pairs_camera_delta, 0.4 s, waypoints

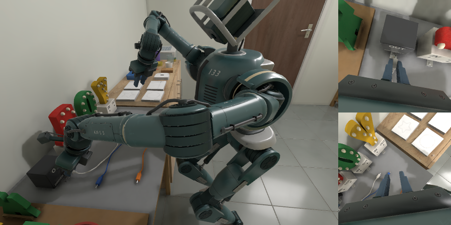R -135 -136 756, -33 57 75, 70 -39 60, 27. L -326 190 550, -46 72 52, 13 -53 84, 12. Base. Camera 481, -4 -85 -52

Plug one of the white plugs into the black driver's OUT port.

R: position x=+0 y=+0 z=+0 grip=-1 | L: position x=-16 y=+1 z=-2 rotation rx=-0.1 ry=-0.3 rz=-0.6 grip=-12 | base forward=+0 left=+0 turn_left=+0.0
